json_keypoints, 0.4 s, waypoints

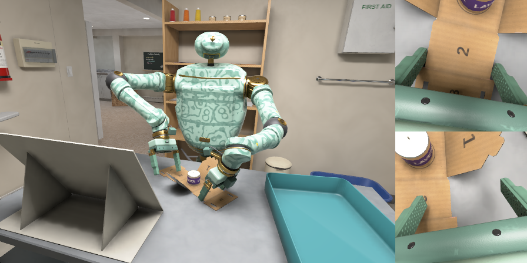R 526 -52 48, 39 38 -84, 89 -38 25, 110. L 566 135 15, -23 -38 -90, -86 51 0, 97. Base. Camera 1225 258 441, -92 -26 -29, -28 96 3
{"right": {"points": [478.8, -97.3, 148.8, 467.7, -27.9, 31.8, 583.8, -76.8, 64.0]}, "left": {"points": [592.9, 180.6, 123.0, 515.6, 165.5, 15.2, 616.1, 105.4, 15.2]}, "base": [0.0, 0.0, 0.000]}

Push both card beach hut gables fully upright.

{"right": {"points": [484.1, -84.1, 139.6, 471.4, -15.7, 22.2, 589.8, -55.5, 58.1]}, "left": {"points": [593.5, 180.3, 121.4, 516.9, 164.7, 13.8, 615.7, 105.9, 13.4]}, "base": [-0.1, 0.2, 0.000]}
